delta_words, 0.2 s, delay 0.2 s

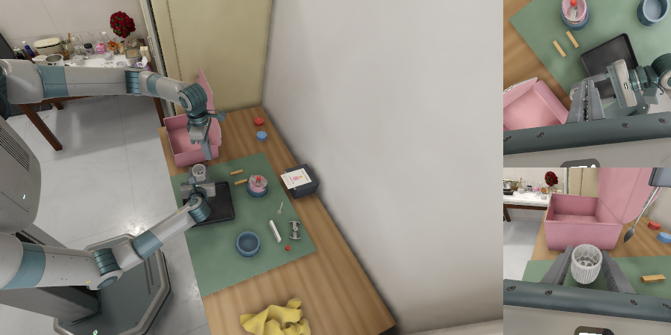R -172 921 667, -13 36 92, 99 0 14, 57. L -118 781 636, 12 99 -9, -8 -8 -99, 3. Base. Camera 989, 5 80 60, 100 -6 0

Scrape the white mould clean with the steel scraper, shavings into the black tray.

R left 2 down 16 near 1 tipaway 0 close 1 L left 54 down 50 away 26 tipaway 6 cw 16 tipleft 6 close 3 B500500500
